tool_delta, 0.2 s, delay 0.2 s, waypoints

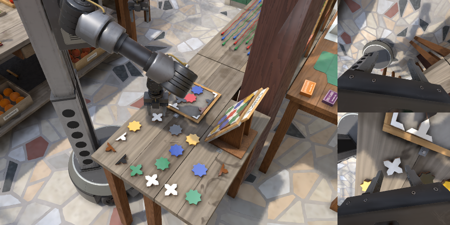R -57 1034 913, 0 100 0, 100 0 -5, 60. L -168 895 1510, 0 100 0, 99 0 -11, 80. Base. Camera 1879, 0 75 66, 100 0 0

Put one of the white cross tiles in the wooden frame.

R500500510500500500500 L501500500499501501500 B500500501
